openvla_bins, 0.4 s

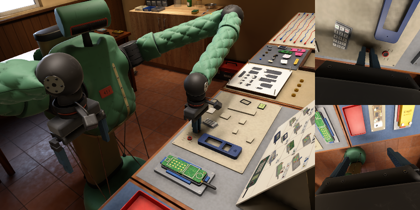R -171 113 594, 10 83 55, -57 50 -65, 110. L 163 98 1001, 10 83 54, -63 48 -61, 12. Camera 659, -11 -83 -54

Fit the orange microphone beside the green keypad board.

128 128 128 128 128 128 255 127 121 123 128 128 128 22
